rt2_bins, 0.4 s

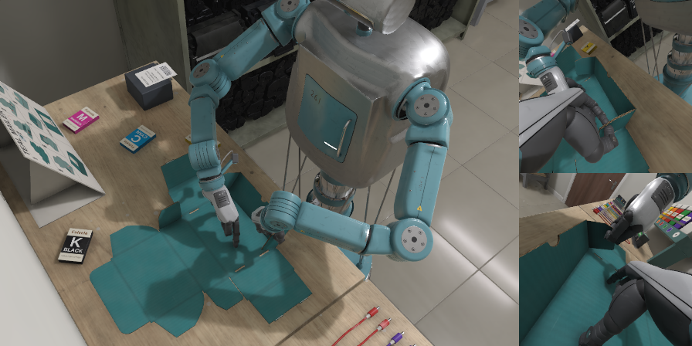R 482 37 14, 1 1 -100, 19 98 1, 69, tips 15 -12 122, 15 102 124, 6 43 74. L 426 157 64, -12 25 -96, -5 97 26, 0, tips 20 -35 107, 19 -51 107, 6 -45 63. Base. Camera 919 648 1169, -42 -48 -77, -79 61 5

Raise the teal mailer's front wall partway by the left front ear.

0 128 128 128 128 128 128 114 128 128 128 129 128 129 128 128 128 145 127 119 128 133 128 255 128 128 128 128 128 128 128 128 128 128 128 128
